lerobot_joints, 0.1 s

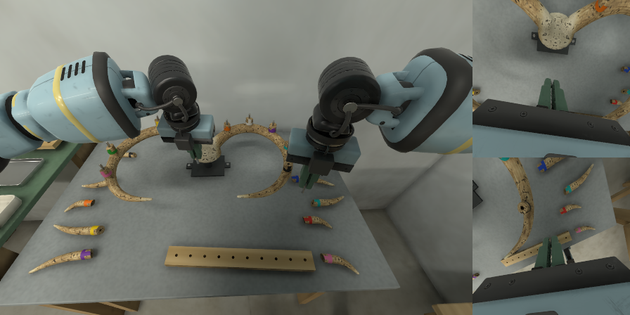R joints 124 39 -89 114 -84 93 -90, 450 -152 204, 0 0 -100, -25 -97 0, 4. L joints 119 28 -86 97 -100 89 -115, 554 104 189, 20 -2 -98, -7 -100 0, 4. Torso joints 391. Base. Head 0 46. Camera 201 0 535, 70 0 -72, 0 -100 0
{"right_j1.pos": 124.4, "right_j2.pos": 39.4, "right_j3.pos": -88.5, "right_j4.pos": 114.2, "right_j5.pos": -83.6, "right_j6.pos": 93.2, "right_j7.pos": -90.3, "right_grip.pos": 4, "left_j1.pos": 118.7, "left_j2.pos": 28.1, "left_j3.pos": -85.6, "left_j4.pos": 97.3, "left_j5.pos": -99.6, "left_j6.pos": 89.5, "left_j7.pos": -115.3, "left_grip.pos": 4, "t1.pos": 390.7, "forward.pos": 0.0, "left.pos": 0.0, "turn_left.pos": 0.0, "pan.pos": -0.1, "tilt.pos": 45.7}

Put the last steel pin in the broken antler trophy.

{"right_j1.pos": 126.4, "right_j2.pos": 36.5, "right_j3.pos": -87.0, "right_j4.pos": 107.1, "right_j5.pos": -81.4, "right_j6.pos": 95.8, "right_j7.pos": -91.1, "right_grip.pos": 0, "left_j1.pos": 120.5, "left_j2.pos": 27.1, "left_j3.pos": -84.5, "left_j4.pos": 86.3, "left_j5.pos": -98.0, "left_j6.pos": 89.8, "left_j7.pos": -125.8, "left_grip.pos": 0, "t1.pos": 390.7, "forward.pos": 0.0, "left.pos": 0.0, "turn_left.pos": 0.0, "pan.pos": -0.1, "tilt.pos": 45.7}
